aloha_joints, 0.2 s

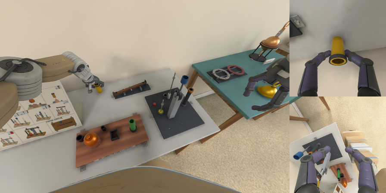R joints 150 51 -131 121 -81 33 -26, 313 -367 1092, 0 0 -100, -100 9 0, 39, tips 0 -28 146, 0 28 146. L joints 84 16 -122 38 -44 5 43, 619 333 837, 40 7 -91, -17 98 0, 32, tips 0 25 146, 0 -24 147. Torso joints 524. Base. Head 0 52. Camera 96 -1 1386, 62 0 -79, 0 -100 0
[1.474, 0.286, -2.123, 0.671, -0.772, 0.086, 0.756, 0.25, 0.000, 0.025, 0.146, 0.000, -0.024, 0.147, 2.625, 0.897, -2.290, 2.116, -1.410, 0.579, -0.446, 0.31, 0.000, -0.028, 0.146, 0.000, 0.028, 0.146, 0.524, 0.000, 0.000, 0.000, 0.000, 0.900]

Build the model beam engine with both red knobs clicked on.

[1.474, 0.286, -2.123, 0.672, -0.772, 0.086, 0.756, 0.13, 0.000, 0.011, 0.142, 0.000, -0.004, 0.140, 2.625, 0.897, -2.290, 2.116, -1.410, 0.579, -0.446, 0.31, 0.000, -0.028, 0.146, 0.000, 0.028, 0.146, 0.524, 0.000, 0.000, 0.000, -0.003, 0.900]
